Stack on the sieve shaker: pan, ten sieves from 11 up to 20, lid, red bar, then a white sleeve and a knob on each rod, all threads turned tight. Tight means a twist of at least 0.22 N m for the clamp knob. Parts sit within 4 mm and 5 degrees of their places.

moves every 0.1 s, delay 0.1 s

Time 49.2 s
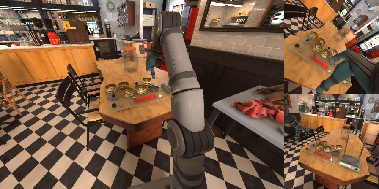C534 R509546366500600500480500598081t513490603i518589604m503590605e528557289

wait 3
Re501494493
Re502490489
Re503486486
R501500501e503486486
R501501501e503484485
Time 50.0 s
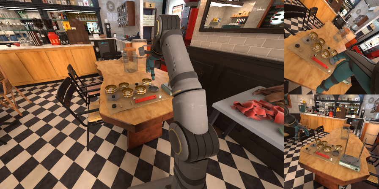C534 R509548366500600500480500598081t513490603i518589604m503590605e529556286

Re502482484
Re503480483
Re503479484
Re503478484
Re502477484
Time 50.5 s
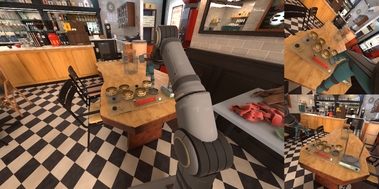C534 R509555366500600500480500598081t513490603i518589604m503590605e530554278

Re502475484
Re502474484
Re502473485
Re502473486
Re502473487
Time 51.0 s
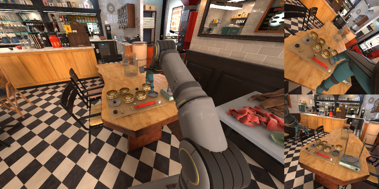C534 R509564366500600500480500598081t513490603i518589604m503590605e531554273

Re502473489
Re502473490
Re502473491
Re501473491
Re501473492
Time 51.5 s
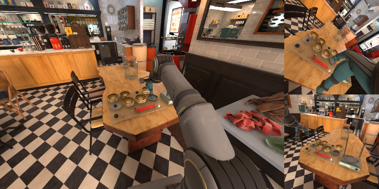C534 R509576366500600500480500598081t513490603i518589604m503590605e532554268

Re501473493
Re501473494
Re501473495
Re501473496
Re501473496
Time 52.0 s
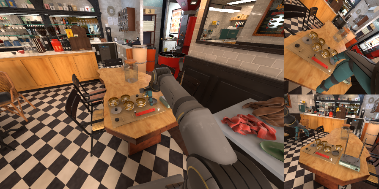C534 R509587366500600500480500598081t513490603i518589604m503590605e532554265

Re500473497
Re500473498
Re500473499
Re500473500
Re500473500
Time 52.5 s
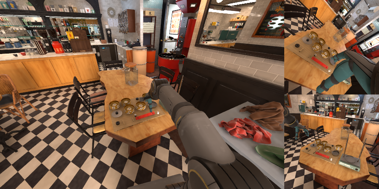C534 R509600366500600500480500598081t513490603i518589604m503590605e532553264

Re500473501
Re500475502
Re500478502
Re500482502
Re499484502
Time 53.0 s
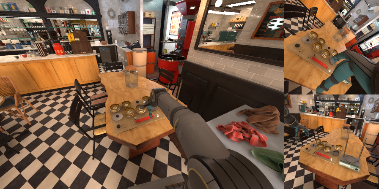C534 R509610366500600500480500598081t513490603i518589604m503590605e532554265

R501499500e499486502
Re500488502
hold
R500499501e500493501
Re499494501
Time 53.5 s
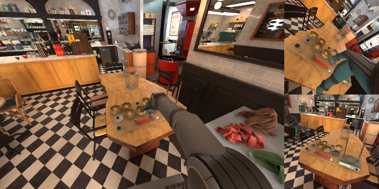C534 R510615366500600500480500598081t513490603i518589604m503590605e532553266

hold
hold
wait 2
Ri499500500m500496500
Ri498500500m500476497
Ri496500500m501455480
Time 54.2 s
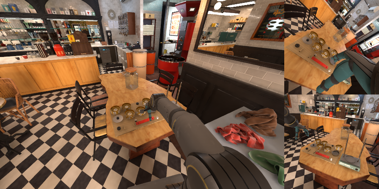C534 R510616366500600500480500598081t513490603i517589604m503587605e532553266

Ri496500500m501454466
Rm501472462
Rm501489475
hold
Rm500499496
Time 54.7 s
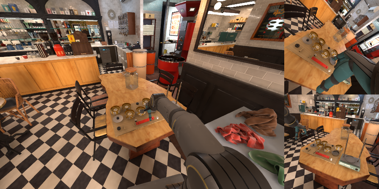C534 R510616366500600500480500598060t513490603i513588604m505537565e532553266

hold
Rm500500499 B506498503
B516496509
B530492516
B543489522
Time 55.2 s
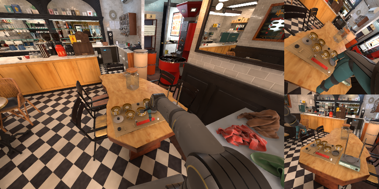C534 R509616367500600500480500598060t513489603i513588604m505536562e532553267

B553487527
B561485531
B565484534
B567484535
B565485534
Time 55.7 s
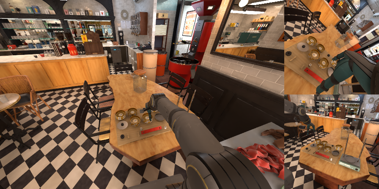C534 R509616366500600500480500598060t513489603i513588604m505536562e532553263

B561485532
B553487528
B542489522
B530493516
B516496509
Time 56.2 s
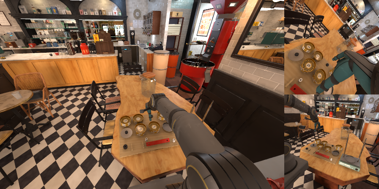C534 R509616366500600500480500598060t513489603i513588604m505536562e532553265

hold
hold
hold
hold
R502500502i500499500
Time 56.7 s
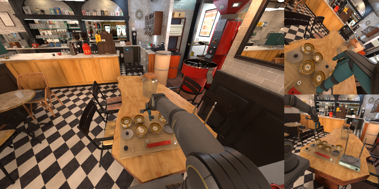C534 R510616366500600500480500598060t513489603i513588604m505536562e532553266

R511499506t500506501i500495501
R522500512500501500500t500511501i500495501
R535508520500504500500t500508501i500497500
R544520525500507500500t500506500i500500499
R545536525500510500500i500502499
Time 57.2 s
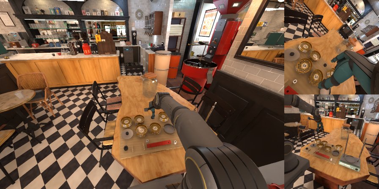C534 R517617370500600500482500598046t513499605i513578607m505536562e532553268

R542549523500512500500i500503498
R537556520500513500500
R536559519500514500500
R535559519501515500500t500509501i500499500m500500499
R536559519501516500500t500501500i500506498m500501500
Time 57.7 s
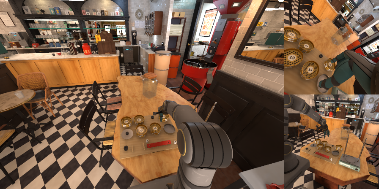C534 R534638380499600499500501600043t513501604i513577607m505536562e532555283

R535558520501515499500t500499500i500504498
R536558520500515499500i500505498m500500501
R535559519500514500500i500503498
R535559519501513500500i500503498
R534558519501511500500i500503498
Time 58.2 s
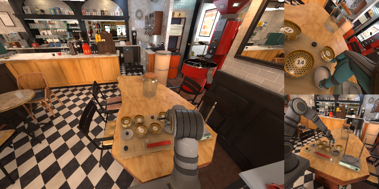C534 R551666389500600499524501597043t513501605i513577607m505537563e535566306

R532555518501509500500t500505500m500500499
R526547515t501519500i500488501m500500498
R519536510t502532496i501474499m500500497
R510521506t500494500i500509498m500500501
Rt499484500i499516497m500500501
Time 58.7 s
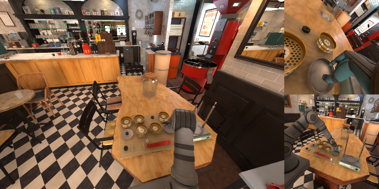C534 R561684394500600500531500595013t514522604i514558608m505537561e541579319

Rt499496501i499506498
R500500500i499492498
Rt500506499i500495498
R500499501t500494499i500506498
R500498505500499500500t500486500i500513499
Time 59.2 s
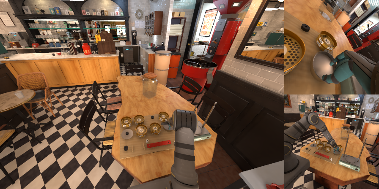C534 R561685395500600500531500595026t513513605i513567606m505537562e542579319

R500496510500498500500
R500497514500494500500t500492500
R500497515500491500500
R500500514500492500500i500501500
R500502512
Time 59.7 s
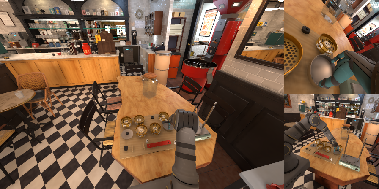C534 R561684399500600500524500597043t513501605i513577605m505537562e544581320

R499503508500498500500
hold
hold
hold
R500507501
R500515501
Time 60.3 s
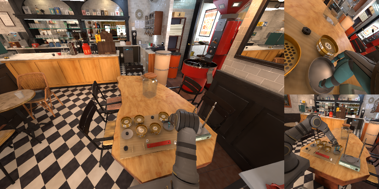C534 R561685402500600500522500598044t513501605i513577605m505537562e546583321

R500519501
R500517500
R500510500
hold
hold
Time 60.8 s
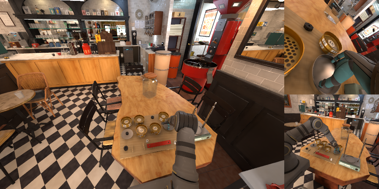C534 R561691402500600500522500598044t513501605i513577605m505537562e547587323

hold
Rt498493500i505504501
Rt498487498i506513498
Rt498487497i505514497
Rt498487496i504517494
Rt497480491i504517494
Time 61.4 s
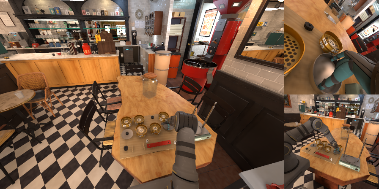C534 R561691402500600500522500598051t511496605i518581606m505537562e547587323

Rt497477489
Rt497476488
Ri500517494
Rt497477488i498518494
hold
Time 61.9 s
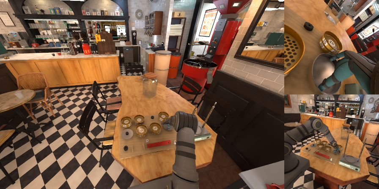C534 R561691402500600500522500598051t510494604i519579607m505537562e547587323

hold
hold
R501488500
R501474500
R501453499500497500500
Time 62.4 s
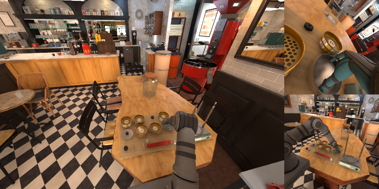C534 R561688402500600500522500598052t509493604i517578607m505537562e546585322

R503443493500494500500
R510447477500489500500
R517461459500486500500
R523478444499483500500
R526489437500482500500
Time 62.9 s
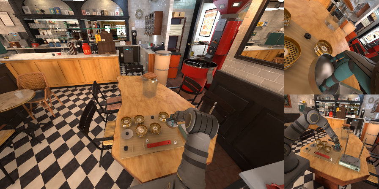C534 R565670393500600500509500600052t509493604i517578607m505537562e553574311

R527496435500484500500
R530498436500486501500
R537498442500490501500
R547498450
R557499464500498500500
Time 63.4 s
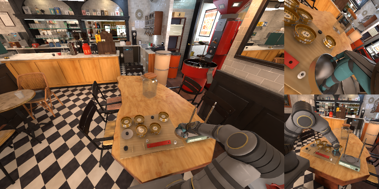C534 R580669365500600500488500599052t509493604i517578607m505537562e576571280

R564500478500502500500
R566500496500504500500
R565500513500506500500
R556500533499505500500
R544500549499504500500
